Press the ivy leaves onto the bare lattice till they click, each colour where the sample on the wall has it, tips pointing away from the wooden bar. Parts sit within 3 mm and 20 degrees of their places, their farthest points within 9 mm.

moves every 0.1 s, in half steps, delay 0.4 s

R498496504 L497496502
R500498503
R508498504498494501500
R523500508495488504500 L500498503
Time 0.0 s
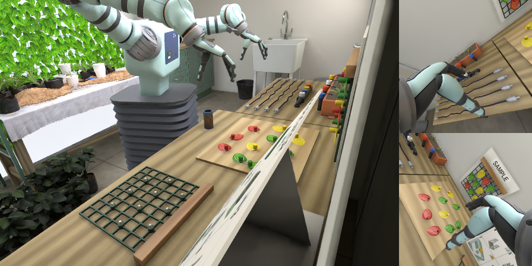C527 R509543426500600500597500476081t513490603i518589604m503590605e416476433 L557547521500600500403500524080t513510603i518411604m503410605e548513600

R538504511492482503500
R552506513491476502500
R565504514488474501500
R572504516489474498500
R575502514492476496500
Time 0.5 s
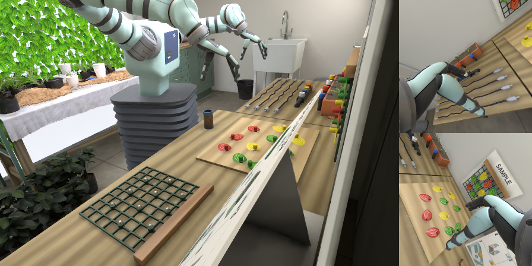C527 R513543426498600498598501482081t513490603i518589604m503590605e419479430 L556547521500600500403500524080t513510603i518411604m503410605e548513600

R573502510494480495500e576612461
R568504504497486492500e574626472
R557512492502494493500e569630488
R545522486505500496500e562628503
R532530483506504498500e554618515
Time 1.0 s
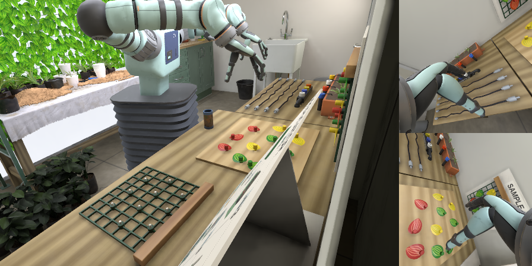C527 R533545429500599489600501506081t513490603i518589604m503590605e435498416 L557547521500600500403500524080t513510603i518411604m503410605e548513600

R521536482508506501500e542604523
R511542482510506503500e535590526
R505536486508506504500e526568525
R500528493505504504500e517546520
R499512498e511524512
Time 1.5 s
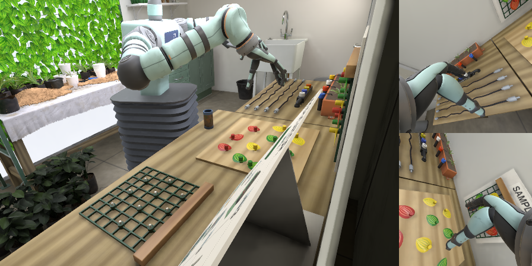C527 R546552425503600494600498509081t513490603i518589604m503590605e453532414 L557547521500600500403500524080t513510603i518411604m503410605e548513600

R498502504500500500500
R498496504
hold
hold
hold
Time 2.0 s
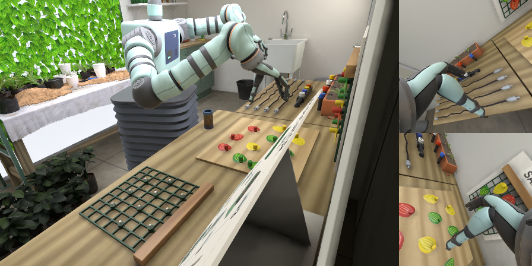C527 R547560422500600500600500505081t513490603i518589604m503590605e459548419 L557547521500600500403500524080t513510603i518411604m503410605e548513600

hold
R497494502
R496492505
hold
hold
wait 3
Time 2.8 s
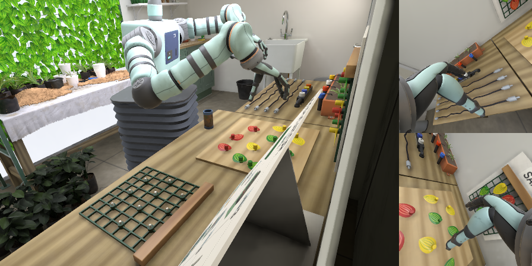C527 R547560423500600500600500505081t513490603i518589604m503590605e458548419 L557547521500600500403500524080t513510603i518411604m503410605e548513600

Ri501500500m501500500
Ri502500500m502500500
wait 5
R504498505500508500500t500504501i500492501m500495500
R508500507500518500500t500510501i500487501m500489500
R509506508500526500500t500511501i500486501m500488500
R509514508500530500500t500513500i500489500m500488500
R508518507500534500500t500511500i500489500m500488500
R508520507499536498500t500512500i500489500m500488500
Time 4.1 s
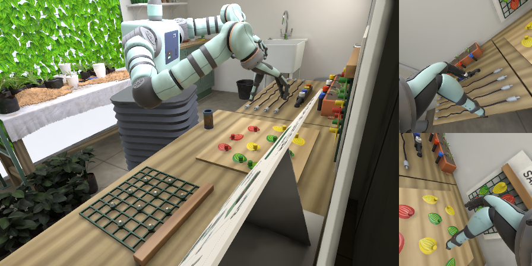C527 R548560423500600500600500501081t513491604i520585605m505587605e459548419 L557547521500600500403500524080t513510603i518411604m503410605e548513600

R508520507499534498500t500513500i500489500m500488500
R508520507500534500500t500512500i500495500m500489500e520516513
R506520505500536500500t500509500i500494500m500495500
R506518505500536500500t500503500m500495500
R506518508498534501500t500499500i500499500m500499500
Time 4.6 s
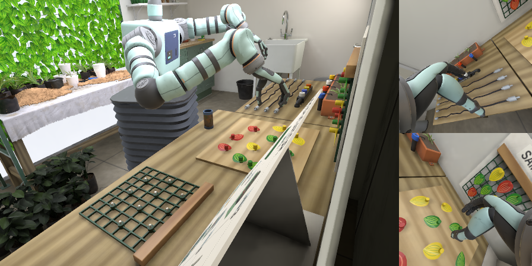C527 R550565424500600500595500470045t513509605i520566606m505568605e460549420 L557547521500600500403500524080t513510603i518411604m503410605e548513600

R505520506498534501500t500506499i500496499m500495499
R506520505500536500500t500502500i500499500m500499500
R506518505499536498500t500505499i500497499m500498499
R505520506499534498500t500499500i500501500m500501500
R505520506500534500500
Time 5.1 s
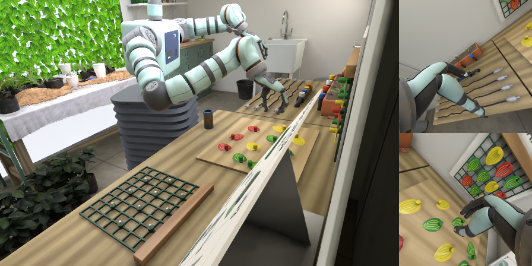C527 R553572425500600500580500440029t513518605i520559606m505560605e465552423 L557547521500600500403500524080t513510603i518411604m503410605e548513600

R505520506500534500500
R505520506500534500500
R504520505500534500500
R504520505498532501500
R501520504498524501500
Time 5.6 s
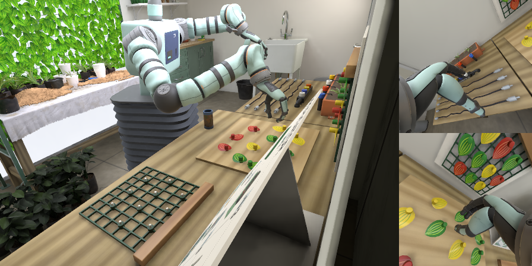C527 R555578426500600500555500417025t513521604i520558605m505558605e471556428 L557547521500600500403500524080t513510603i518411604m503410605e548513600

R501516504500516500500
hold
R497498502
R497496502499500498500
hold
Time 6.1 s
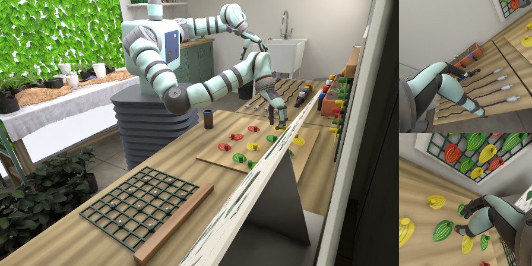C527 R556585427499600500530501405025t513521604i520558605m505558605e478560434 L557547521500600500403500524080t513510603i518411604m503410605e548513600

hold
R500514503t500502500i500498500m500498500
R501532502500498500500t500504500i500496500m500496500
R500536500
R498532501500498500500t500504500i500496500m500496500
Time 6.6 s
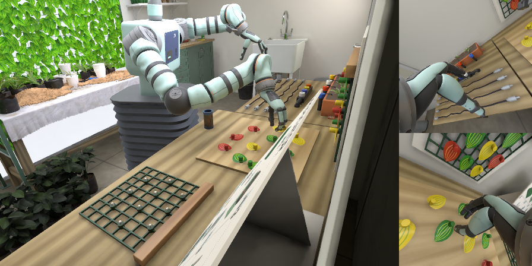C527 R556586427500600500528500404025t513521604i520558605m505558605e478561435 L557547521500600500403500524080t513510603i518411604m503410605e548513600

R497522502500498500500t500503500i500496500m500496500
R497512502t500503500i500496500m500496500
R500504503t500503500i500496500m500496500
R500500503t500504500i500495500m500496500
Ri500495500m500496500
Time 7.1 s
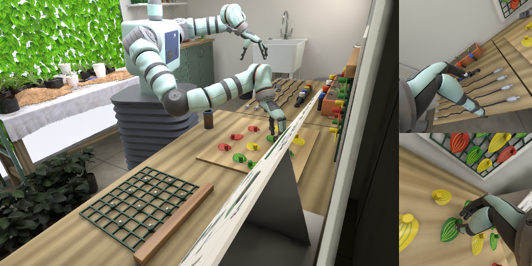C527 R557594426500600500529500404018t513524604i520555605m505555605e477563435 L557547521500600500403500524080t513510603i518411604m503410605e548513600

Rt500504500i500495500m500496500
Rt499500500i500497500m501500500
Rt500505498i500498499m500499499
Rt501510497i499497498m500497498
Rt502513496i499496498m499495498
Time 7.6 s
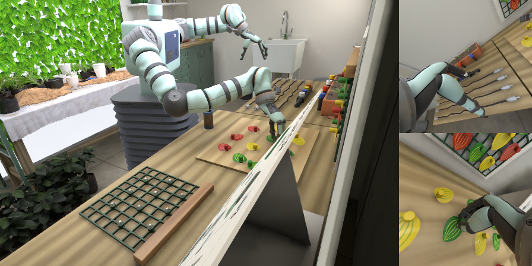C527 R557596426500600500530500405008t513528604i520548605m505549605e476563435 L557547521500600500403500524080t513510603i518411604m503410605e548513600

R497492502m499495498
R497482502500498500500i499494498m499494497
R496470501500494500500
R491452494500488500500t500510497
R481436484500486500500
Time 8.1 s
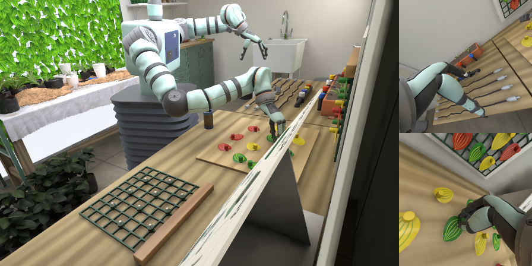C527 R557596426500600500530500405005t513530604i520547605m505549605e476563435 L557547521500600500403500524080t513510603i518411604m503410605e548513600

R463430470500486500500e467470462
R446432455500486500500
R435442444500484500500
R430452437500484500500
R428462434500486500500
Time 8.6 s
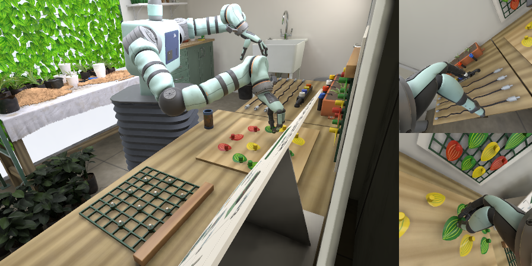C527 R554585424500600500538500408004t513531604i520547605m505548605e474560432 L557547521500600500403500524080t513510603i518411604m503410605e548513600

R425468434498486501500
R424474435498486501500
R425480434500486500500e420484490
R424484432501486502500e424494499
R423488430500486500500e432500506
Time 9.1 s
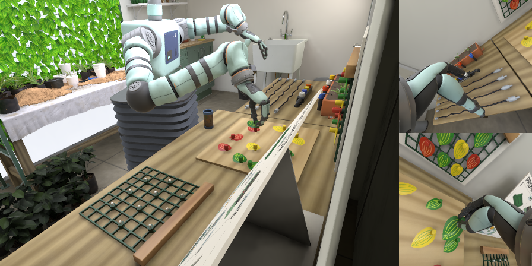C527 R537573408501600500550500414004t513531604i520547605m505548605e454551420 L557547521500600500403500524080t513510603i518411604m503410605e548513600

R423492430498484501500e438506511
R421496432498484501500e448512514
R422500433498486501500e458514514
R424502432498486501500e467514512
R424506432498486501500
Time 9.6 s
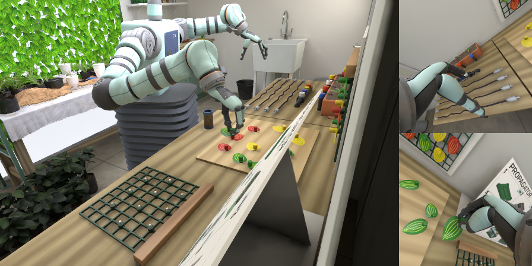C527 R514568387501600501563500423004t513531604i520547605m505548605e431547418 L557547521500600500403500524080t513510603i518411604m503410605e548513600

R424510432498486501500
R424516435498486501500
R425522436498484501500
R426530435498484501500
R432538439498486501500
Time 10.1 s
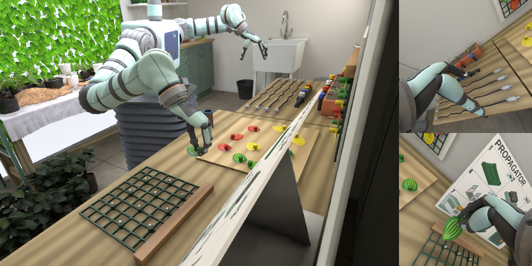C527 R493569367501600500574500433004t513531604i520547605m505548605e419550422 L557547521500600500403500524080t513510603i518411604m503410605e548513600

R440546447498486501500
R450550457498484501500
R466552471498484501500
R480546483498486501500
R490534493498486504500
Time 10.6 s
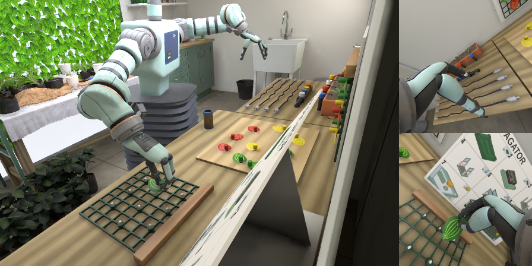C527 R472578349501600501583499444004t513531604i520547605m505548605e417551422 L557547521500600500403500524080t513510603i518411604m503410605e548513600

R496520501500488503500
R500506503500492500500
R501498504
hold
hold
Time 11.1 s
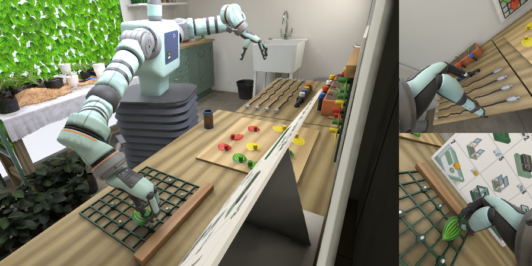C527 R465591342500600500590500457004t513531604i520547605m505548605e424551421 L557547521500600500403500524080t513510603i518411604m503410605e548513600

R498500504498496501500
R498506504497492500500
R498508504
R500508503500498500500
R500504503
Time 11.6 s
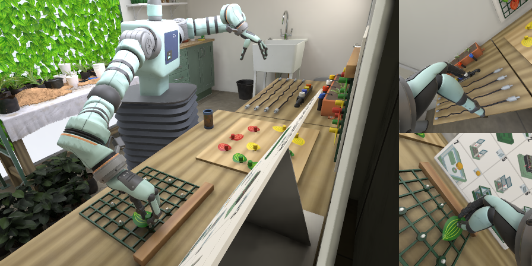C527 R466592343500600500591500459004t513531604i520547605m505548605e426551420 L557547521500600500403500524080t513510603i518411604m503410605e548513600

hold
hold
R498498504
R498502504
R500508503t500511496i498494498m501495498
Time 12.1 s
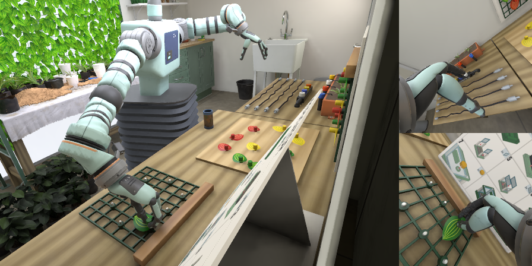C527 R466595343500600500593500462004t513531604i520547605m505548605e427552420 L557547521500600500403500524080t513510603i518411604m503410605e548513600

R500514503
R498514504
R497514502
hold
hold
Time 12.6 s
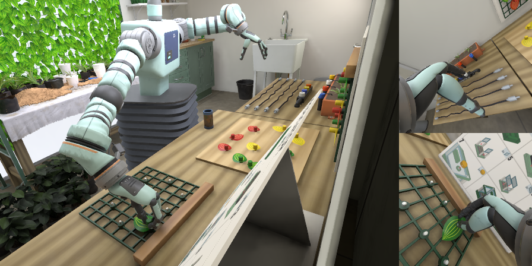C527 R466596343501600499593499462004t513530604i520546605m505548604e427552420 L557547521500600500403500524080t513510603i518411604m503410605e548513600

R497508502t500506498i499497499m500497499
R497502502t500501500i500500501m500499500
R497498502t500499500i500501500m500501500
R498492504t500498500i500502500m500502500
R498486504t500498500i500502499m500503500
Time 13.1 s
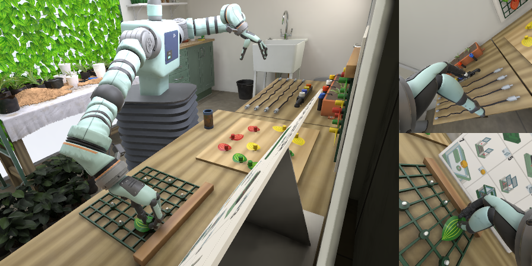C527 R466596343501600499593499462005t513530604i520546605m506548605e428552420 L557547521500600500403500524080t513510603i518411604m503410605e548513599

R499478506t500497500i500503500m500504500
R503462510500504500500t500492500i500511500m500509500
R509450518500510500500t500493500i500510500m500507500
R525444536500512500500i500507500
R540446557500510500500e466516518
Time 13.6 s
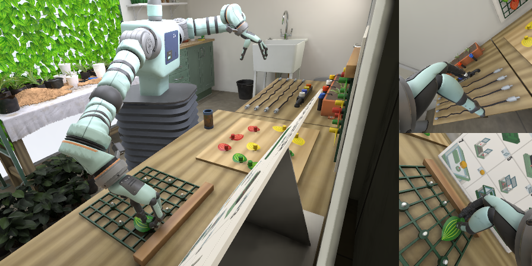C527 R466594343500600500593500462010t513527604i520549605m506551605e427552420 L557547521500600500403500524080t513510603i518411604m503410605e548513600

R551452574500510500500e469518518
R557460582502510499500e472512516
R560466587502510499500e481508512
R562472586502512499500
R563476588502512499500
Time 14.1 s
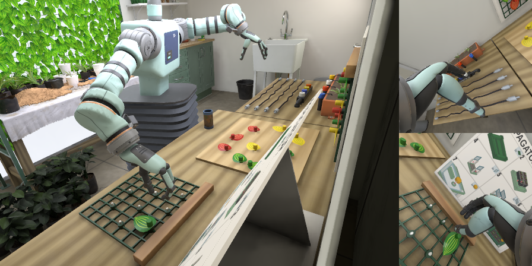C527 R473582352499600499589500454025t513521604i520558605m506558605e419554423 L557547521500600500403500524080t513510603i518411604m503410605e548513600

R564478589502510499500
R563482588502510499500e514496492
R563486588502510499500e522496489
R564488589502510499500e528490484
R564490589502510499500e540484480
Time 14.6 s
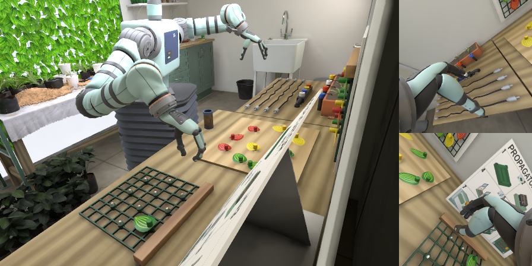C527 R490574376499600499583500444025t513520604i520558605m506558605e413555426 L557547521500600500403500524080t513510603i518411604m503410605e548513600

R564490589502510499500e549482478
R564494589502510499500e559482478
R563498588502510499500e568484481
R563500588502510499500e582490486
R564502589500512500500e591500492
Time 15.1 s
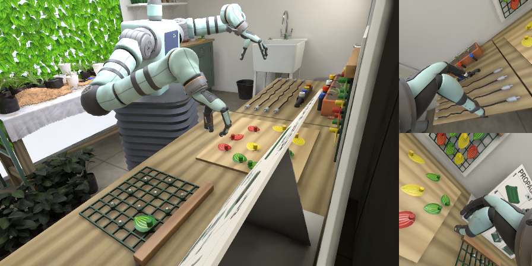C527 R509572400499600500577500436025t513520604i520558605m506558605e419552422 L557547521500600500403500524080t513510603i518411604m503410605e548513600

R563506588500512500500e600510503
R563510588502510499500e599522516
R562516586502510499500
R554524579502510499500
R547530570502510499500
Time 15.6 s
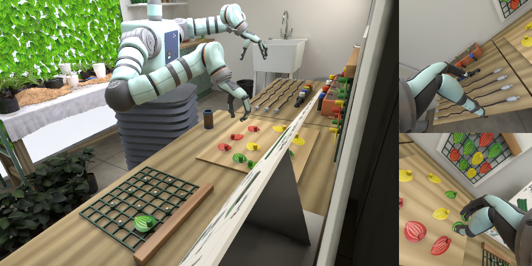C527 R525573421499600500570500429025t513520604i520558605m506558605e439549418 L557547521500600500403500524080t513510603i518411604m503410605e548513600

R535534554502510499500
R522534536500510500500
R510528520499512498500
R502518509500510497500
R500508503502506499500
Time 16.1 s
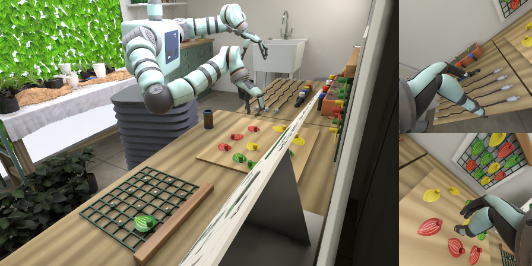C527 R542581445499600500562501421025t513520604i520558605m506558605e465556425 L557547521500600500403500524080t513510603i518411604m503410605e548513600

hold
hold
hold
R497512502t500505500i500495500m500496500
R497528502497498500500
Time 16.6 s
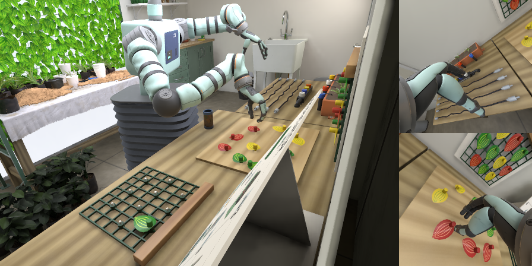C527 R545587448500600501555501417025t513520604i520558605m506558605e470560430 L557547521500600500403500524080t513510603i518411604m503410605e548513600

R497532502t500505500i500494500m500496500
R497528502t500504500i500494500m500496500
R498520501t500504500i500494500m500496500
R498512501i500494500m500496500
R497504502t499504500i500494500m500496500
R498500504t499504500m500496500
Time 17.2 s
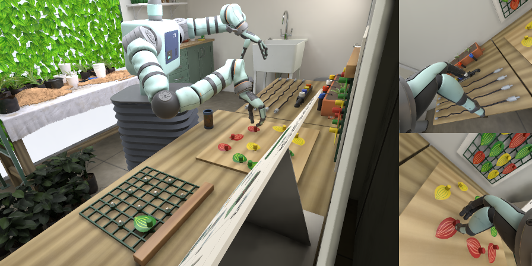C527 R545592448500600500556500417017t513525604i520554605m506555605e468562430 L557547521500600500403500524080t513510603i518411604m503410605e548513600

Rt500499500i500499499m500495500
Rt501502499i499497499m500499500
Rt501507497i499495498m499498498
Rt502513496i499494498m499497498
Rt501510497i499495498m499498498
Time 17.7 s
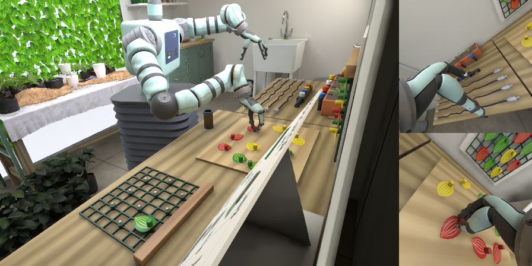C527 R545596448500600500556500417008t513528605i520547606m506550605e467563431 L557547521500600500403500524080t513510603i518411604m503410605e548513600

R498496501
R498492501500498500500t501508498m500497499
R498482501500496500500
R494472499500494500500
R488454491500492500500
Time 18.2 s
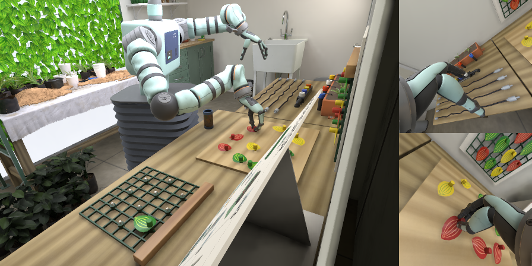C527 R545596448500600500556500417005t513530604i521545605m505548605e467564431 L557547521500600500403500524080t513510603i518411604m503410605e548513600

R480440477500488500500
R465438456500486500500
R450442437500488500500t502509497i498495498m500496498
R442452426500488500500t502510497i498494498
R440464423500486500500t502511497i498493498m500495498
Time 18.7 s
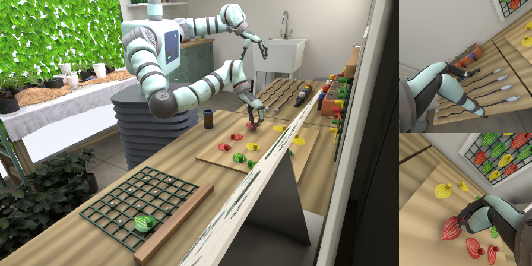C527 R544590447500600500560500420005t512530604i520545605m505549605e466561428 L557547521500600500403500524080t513510603i518411604m503410605e548513600

R438470421500488500500t502511496e406460478
R438474421500488500500e407468490
R438480421498486501500e412476499
R439484418498488501500e419490508
R436490418498488501500e426504515
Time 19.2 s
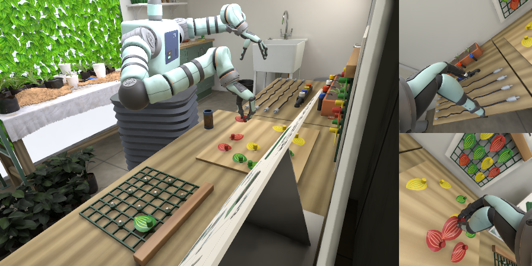C527 R532578432500600500568500427005t512530604i520546606m505548605e446547417 L557547521500600500403500524080t513510603i518411604m503410605e548513600

R436492418498488501500e439512518
R436496418498488501500
R436498418498486501500
R436502418498486501500
R436506418498488501500
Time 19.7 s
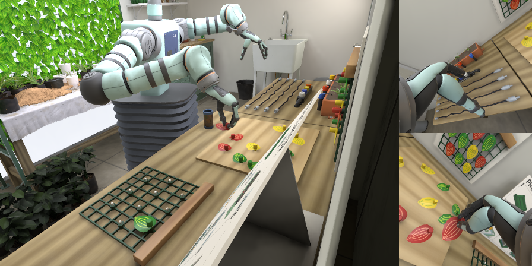C527 R514573407500600501578500438004t512530604i520545606m506548605e422542418 L557547521500600500403500524080t513510603i518411604m503410605e548513600

R437512420498488501500e490522513
R438516421498488501500
R438522421498486501500
R441526424498486501500
R447534432498488501500
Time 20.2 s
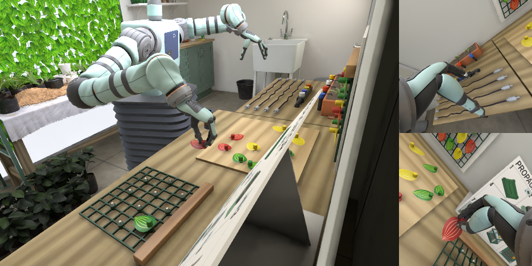C527 R496573383500600501585500448004t512530604i520545606m506548605e410546423 L557547521500600500403500524080t513510603i518411604m503410605e548513600

R454542442498488501500
R469546458498486501500
R482542476498486501500
R490532490498486501500
R497520500498488501500
